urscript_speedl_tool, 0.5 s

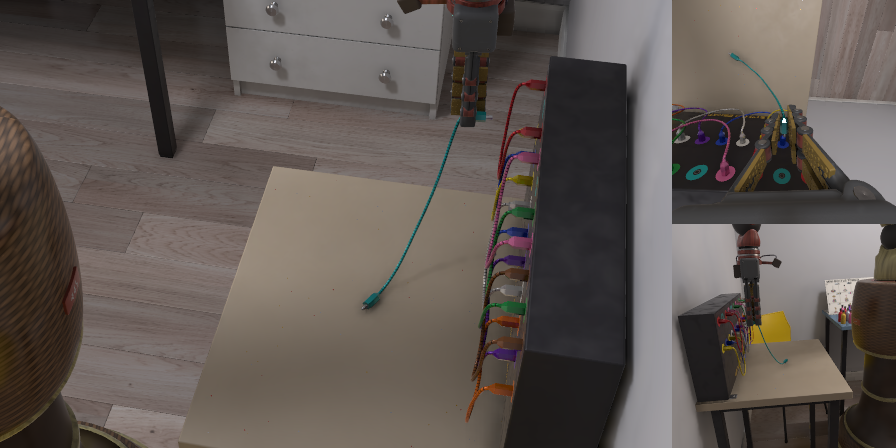R 167 880 1035, 3 100 -1, 9 0 100, 12. Camera 1878, -1 73 69, 100 1 0

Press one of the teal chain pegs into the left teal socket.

speedl(in_tool([-0.104, -0.007, -0.034, -0.01, 0.01, 0.09]), a=5)
rq_move(254)
